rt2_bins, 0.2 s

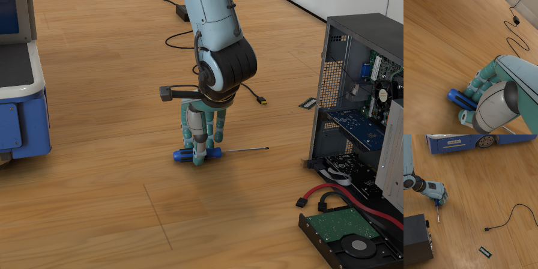R 374 545 19, 0 0 -100, -100 8 0, 24, tips 18 35 148, 25 77 149, 4 77 149, -15 73 145, -33 75 130. Camera 1283 237 573, -83 29 -47, 32 95 3

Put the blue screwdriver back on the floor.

0 128 128 128 128 128 128 235 128 132 127 128 126 127 128 128 128 128 128 128 128 128 128
